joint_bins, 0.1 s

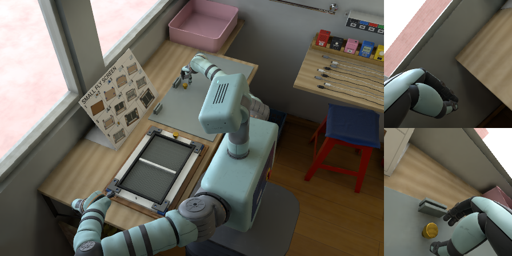R joints 29 55 4 49 61 -62 23, 512 -659 67, 0 0 -100, 86 -52 0, 41, tips 13 13 104, 18 66 106, 4 66 105. L joints 81 71 -98 113 49 -57 105, 518 249 127, 9 0 -100, -100 1 -9, 0, tips 12 -35 104, 18 -42 105, 4 -41 105. Torso joints 288. Base. Camera -140 699 1384, 28 -60 -75, -91 -42 0

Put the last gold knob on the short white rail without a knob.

131 126 127 121 127 133 122 130 128 128 128 128 128 128 128 128 128 128 128 128 128 128 128 128 0 128 128 128 128 128 128 128 128 128 128 128 128 128
